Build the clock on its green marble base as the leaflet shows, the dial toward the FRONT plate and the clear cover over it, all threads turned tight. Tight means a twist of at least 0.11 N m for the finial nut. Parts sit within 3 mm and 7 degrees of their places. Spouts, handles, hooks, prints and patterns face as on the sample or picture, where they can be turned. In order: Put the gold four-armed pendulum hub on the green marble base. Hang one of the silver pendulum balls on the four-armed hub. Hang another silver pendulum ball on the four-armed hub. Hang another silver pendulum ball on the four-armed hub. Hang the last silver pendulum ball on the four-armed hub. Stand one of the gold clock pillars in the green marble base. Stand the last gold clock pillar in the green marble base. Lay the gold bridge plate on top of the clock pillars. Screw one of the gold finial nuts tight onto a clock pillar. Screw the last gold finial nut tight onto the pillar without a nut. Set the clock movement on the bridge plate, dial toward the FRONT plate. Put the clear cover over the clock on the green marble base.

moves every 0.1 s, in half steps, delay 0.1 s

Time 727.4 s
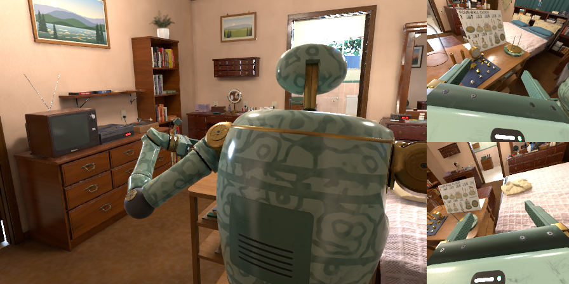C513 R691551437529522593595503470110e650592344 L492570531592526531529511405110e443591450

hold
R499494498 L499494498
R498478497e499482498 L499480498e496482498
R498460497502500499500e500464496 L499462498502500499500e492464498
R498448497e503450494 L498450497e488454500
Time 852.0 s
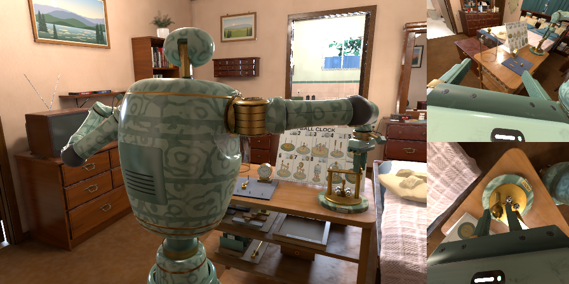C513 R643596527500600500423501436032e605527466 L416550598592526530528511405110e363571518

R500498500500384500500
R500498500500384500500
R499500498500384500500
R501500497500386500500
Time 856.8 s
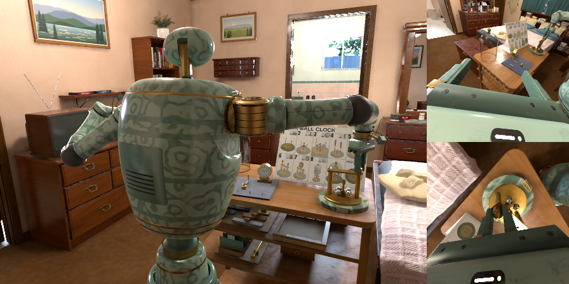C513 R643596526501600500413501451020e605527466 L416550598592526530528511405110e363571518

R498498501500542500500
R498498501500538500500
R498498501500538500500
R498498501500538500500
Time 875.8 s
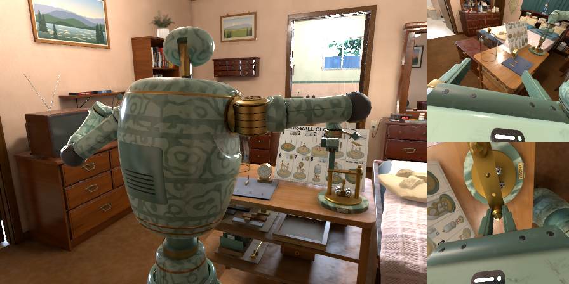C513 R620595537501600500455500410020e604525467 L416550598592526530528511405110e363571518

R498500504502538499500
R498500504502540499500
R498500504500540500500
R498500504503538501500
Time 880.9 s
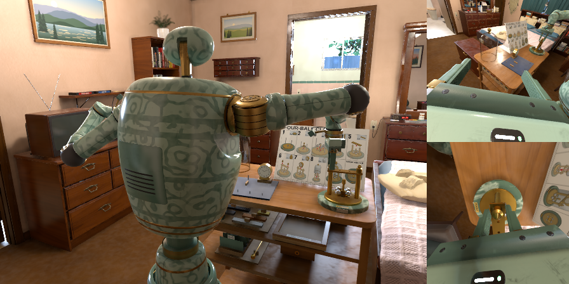C513 R619595537501600501512499599032e603519469 L416550598592526530528511405110e363571518

R499498498500384500500
R499498498500390500500
R500498500500428500500
hold
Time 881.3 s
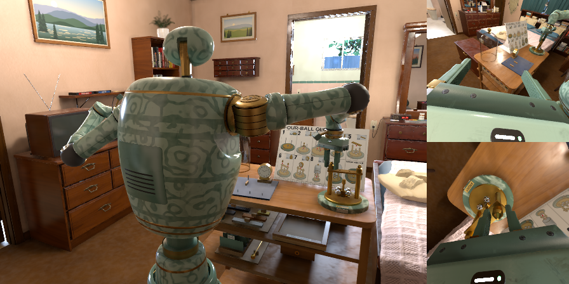C513 R619595537501600501438500579032e603518469 L416550598592526530528511405110e363571518

hold
hold
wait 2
R498500501
hold
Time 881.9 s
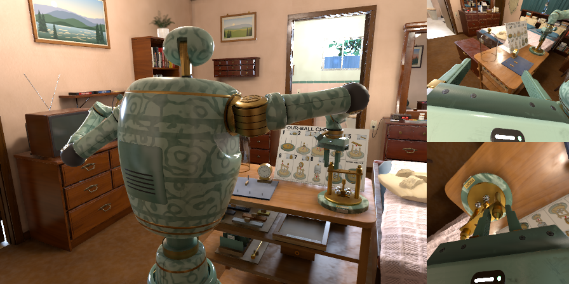C513 R619595537500600501435500576032e603518469 L416550598592526530528511405110e363571518

hold
hold
R499500498500546500468
R499500498500592500500
R500500500500614500500
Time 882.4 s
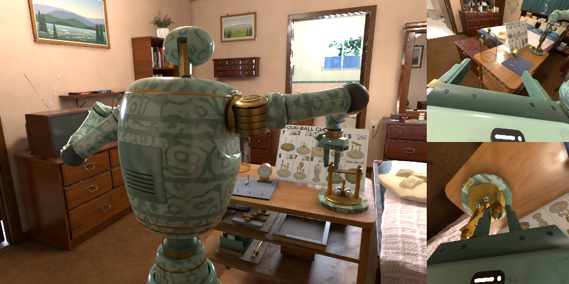C513 R620595537501600501452500588021e603518469 L416550598592526530528511405110e363571518

R498500501500616500500e500502504
R497500502500618500500
R497500502500618500500
R497500502501616502500
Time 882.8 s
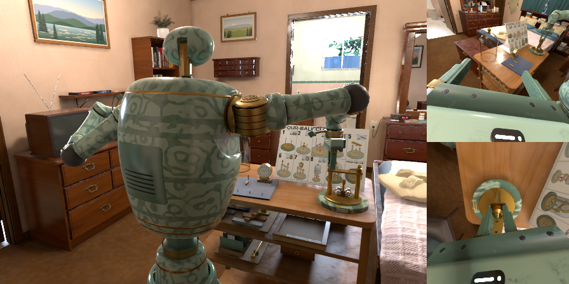C513 R620595537501600500522500598021e603519469 L416550598592526530528511405110e363571518

R497500502503616501500
R497500502502618499500
R498500504500618500500
R498500504500616500500
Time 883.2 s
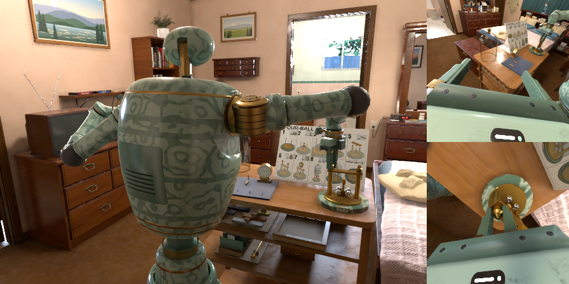C513 R620595537501600500587499549021e604520469 L416550598592526530528511405110e363571518

R498500504502616499500e500500500
R498500504502616499500
R498500504502616499500
R499500503502616499500
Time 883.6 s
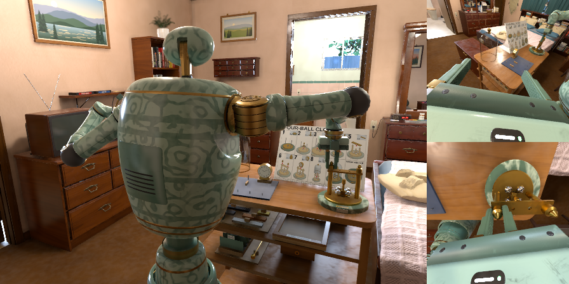C513 R619595537501600500595499469021e604521469 L416550598592526530528511405110e363571518

R499500503502618499500
R499500503502618499500
R499500503502616499500
R499500503502616499500
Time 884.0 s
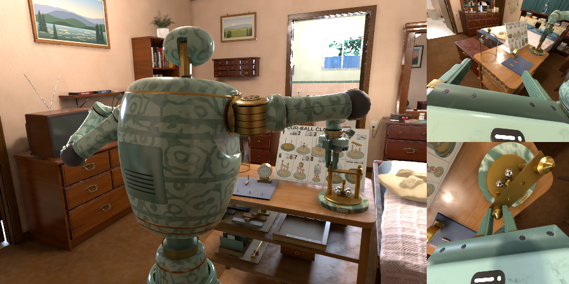C513 R619595537500600500541500409021e604523468 L416550598592526530528511405110e363571518

R499500503500616500500
R499500503500616500500
R499500503502618499500
R499500503502618499500
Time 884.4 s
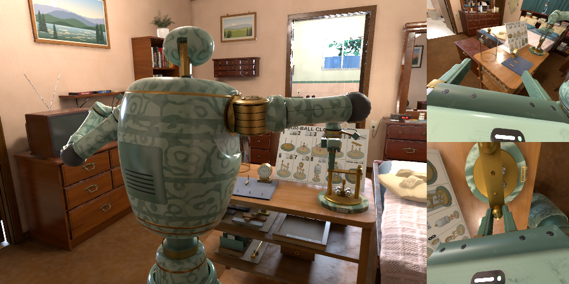C513 R619595537501600500461500408021e604525467 L416550598592526530528511405110e363571518

R499500503500616500500e500504500
R498500501500618500500
R498500501502618499500
R498500501502618499500
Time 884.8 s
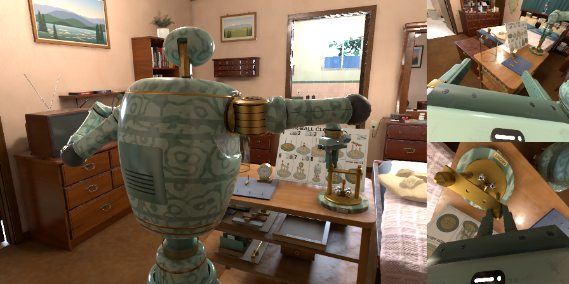C513 R619595537501600500406501467021e604527467 L416550598592526530528511405110e363571518

R498500501502608499500
R498500501500570500500
R498500501500528500500
hold
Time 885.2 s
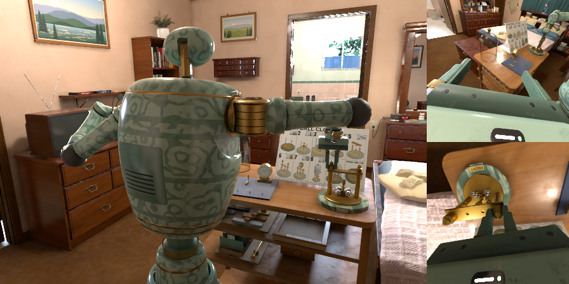C513 R619595537501600500407501536021e604529467 L416550598592526530528511405110e363571518

hold
R498500501500454500511
R498498501500408500500
R498498501500384500500
